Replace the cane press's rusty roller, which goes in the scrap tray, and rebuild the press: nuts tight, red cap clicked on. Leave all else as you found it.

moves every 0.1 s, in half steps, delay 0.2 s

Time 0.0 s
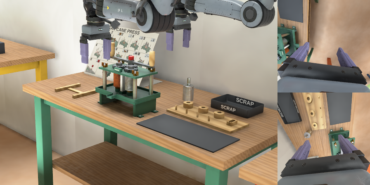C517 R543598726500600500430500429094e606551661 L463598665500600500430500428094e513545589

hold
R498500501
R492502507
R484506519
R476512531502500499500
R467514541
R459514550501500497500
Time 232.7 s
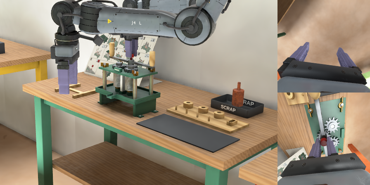C517 R495612744500600500433500426023e561547687 L451598575500600500492500400094e538545549

R500512500
hold
R501504497
R501496497
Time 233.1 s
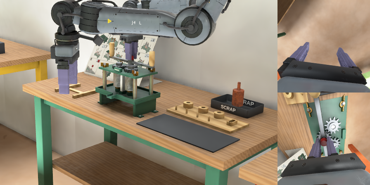C517 R494614744500600500433500426023e561546688 L451598576500600500492500400094e538545549

R502494499
hold
hold
hold
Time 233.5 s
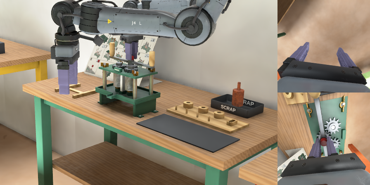C517 R495614744500600500433500426023e562547687 L451598575500600500492500400094e538546549

R498494501500500500517
hold
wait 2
R500496500
hold
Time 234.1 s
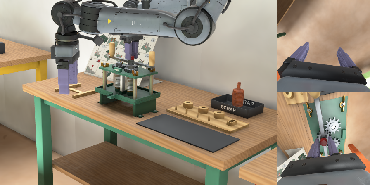C517 R494613744500600501433500426036e562547687 L451598575500600500492500400094e538545549

hold
hold
R498480494499500498540
R497462482500500500540
R488464442500500500540
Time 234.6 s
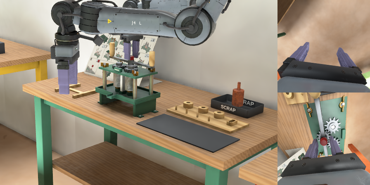C517 R495613744500600500433500426040e562547687 L451598575500600500492500400094e538545549

R482476400499500498540
R476484378500500500540
R476486376500500500540
R478486382498500501528
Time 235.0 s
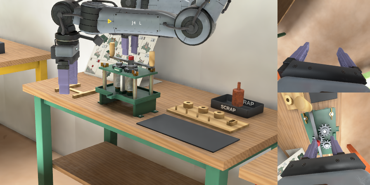C517 R492606731500600500433500426051e562549677 L451598575500600500492500400094e538545549

R478488393
R486496424
R492504456499500498500
R495504482
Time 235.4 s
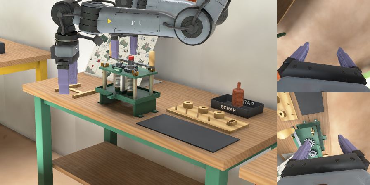C517 R487603705499600500433500426094e567552665 L451598575500600500492500400094e538545549

hold
hold
hold
hold
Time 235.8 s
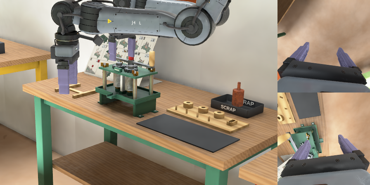C517 R486603700500600500433500426094e567552664 L451598575500600500492500400094e538545549

hold
hold
hold
hold
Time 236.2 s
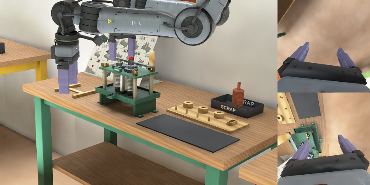C517 R486603700500600500433500426094e567552664 L451598575500600500492500400094e538545549

hold
hold
hold
hold
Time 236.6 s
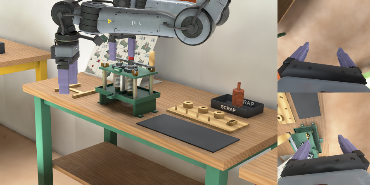C517 R486603700500600500433500426094e567552664 L451598575500600500492500400094e538545549

done
